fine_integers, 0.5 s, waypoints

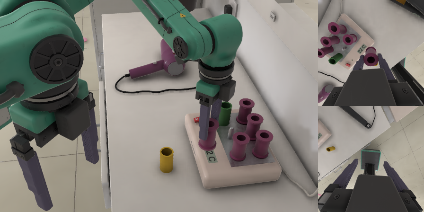R 390 19 352, 0 0 -100, 0 -100 0, 80. L 441 375 185, 1 -1 -100, -4 -100 1, 40. Camera 653 -178 721, -41 66 -63, 85 53 0
39019,1888,35176,-31413,11,34,8000,44077,37489,18533,31323,-635,154,4047

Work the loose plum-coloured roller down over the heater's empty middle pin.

39022,1902,35178,-31411,10,13,8000,45177,50641,17509,31409,-624,99,3724
